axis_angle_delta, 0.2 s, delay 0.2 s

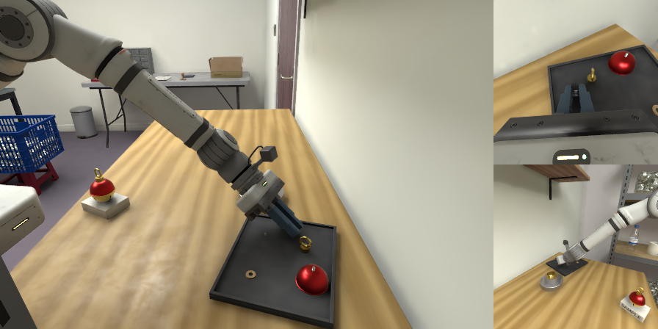R 826 114 901, 73 -24 -64, -31 -95 0, 12. Camera 803 -369 1272, -13 89 -43, 99 14 -1

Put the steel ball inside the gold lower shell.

position: -1.3 2.3 5.2; rotation: -0.01 -0.01 1.00 1.8; gripper: 0.9
